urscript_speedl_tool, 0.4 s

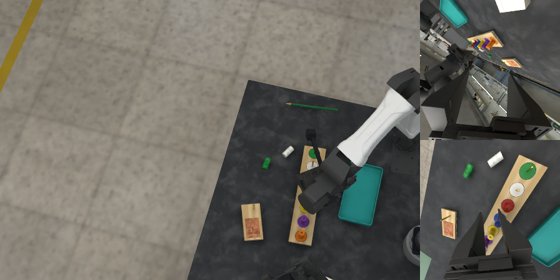R 129 1722 680, -29 94 20, 89 18 41, 30. L 113 1681 416, -1 50 87, -85 45 -28, 75. Camera 1801, -6 91 42, 100 7 0

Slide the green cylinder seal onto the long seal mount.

speedl(in_tool([0.064, -0.023, 0.034, 0.02, -0.57, 0.50]), a=5) # right
rq_move(152) # right
speedl(in_tool([0.000, 0.000, 0.000, 0.00, 0.00, 0.00]), a=5) # left
rq_move(0) # left
